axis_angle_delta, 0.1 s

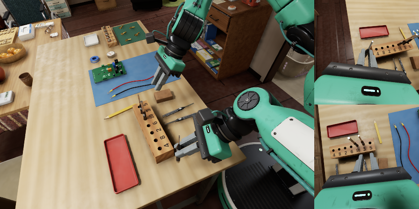R 565 -343 166, 53 4 -85, 7 -100 0, 21. L 583 -89 161, 68 -19 -71, -27 -96 -1, 11. Camera 670 88 583, -14 -63 -77, -95 31 -8

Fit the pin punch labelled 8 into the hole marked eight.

right position: 1.0 3.0 -2.8; rotation: 0.07 -0.99 0.13 8.4
left position: -1.3 3.4 -0.1; rotation: 0.02 0.07 -1.00 7.1; gripper: 0.0
